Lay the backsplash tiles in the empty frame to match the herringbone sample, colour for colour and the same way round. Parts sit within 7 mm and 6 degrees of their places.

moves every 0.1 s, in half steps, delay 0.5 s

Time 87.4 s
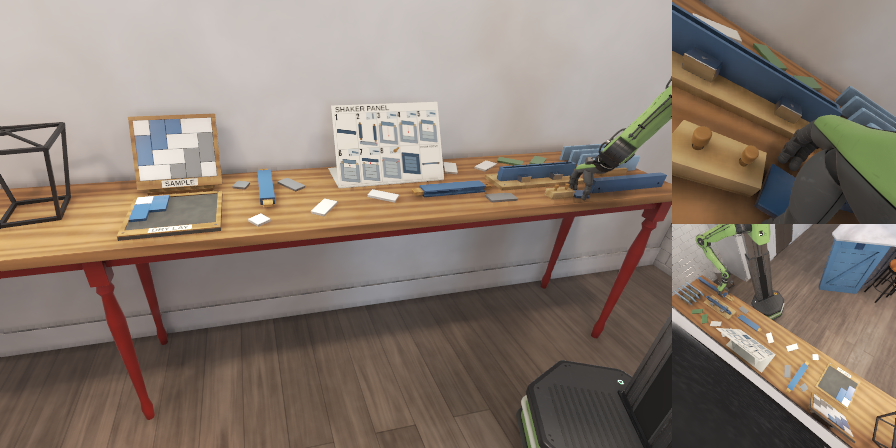C530 R725653580502600501502499600065t515507624i524586626m506586625r490540566e768546559

Rt500512500i500489500m500488500
R500504503i500494500m500498500
R498504504t500501499i500499499m500499499
Rt500507499i499497499m500496498r500500498
Rt501512498i499494499m500493498r500500497
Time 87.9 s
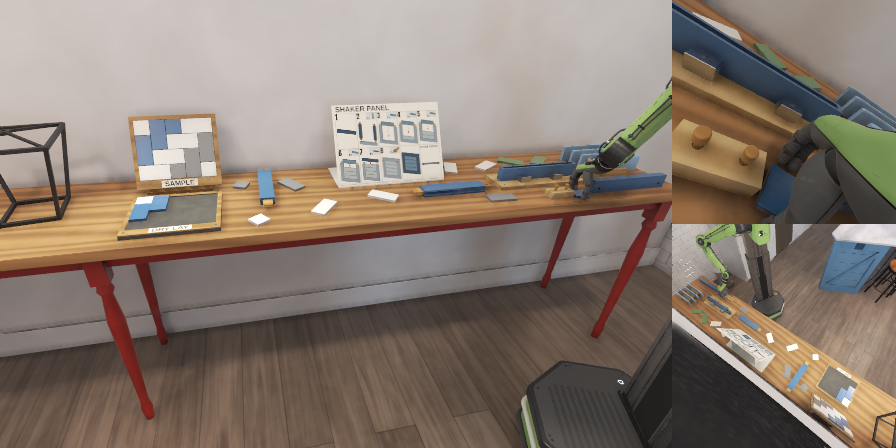C530 R725653580502600501502499600052t515513625i524580626m506579626r490540566e769547558

R498500504t501514498r500500497
R497486503505500496500t501515498i499493499m500492499r500500497
R494466500512500492500i499493499r500500497
R485446492515496487500r500500497
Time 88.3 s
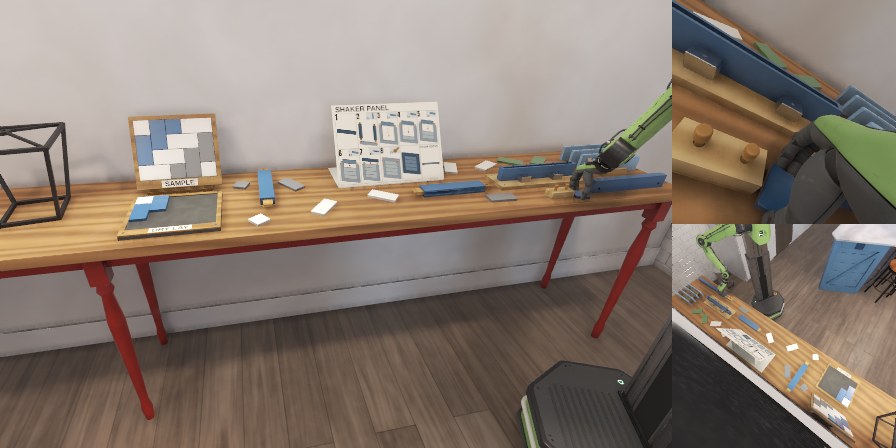C530 R725653580502600501502499600047t515514624i524576625m506577625r490540565e769547558

R474436485518492484500t500515498r500501497
R458436488518488484500
R446444498518488487500r500501497
R428462517513492500500
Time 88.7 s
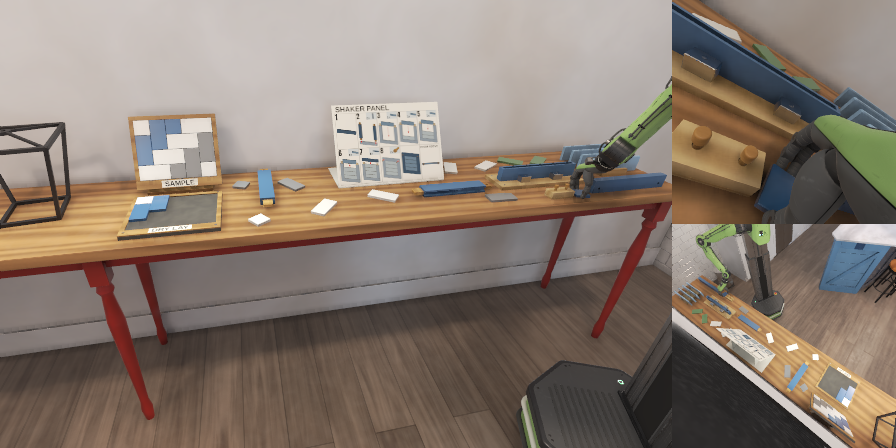C530 R725650580504600504502496600046t515515624i524576625m506576625r490540561e767545560

R413476534509494511500
R407482545506496516500i500493499r500501499
R405484549506498519500
R406482550504498520500
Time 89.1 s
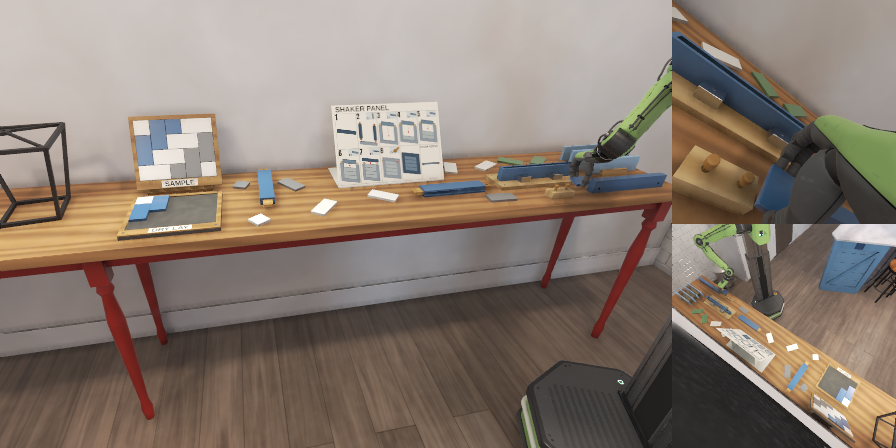C530 R717637579514597518493483598045t515515624i523575625m506576626r490542558e761543564

R411480552504498520500
R412476554504498523500
R412474554504498523500
R412470554504498523500
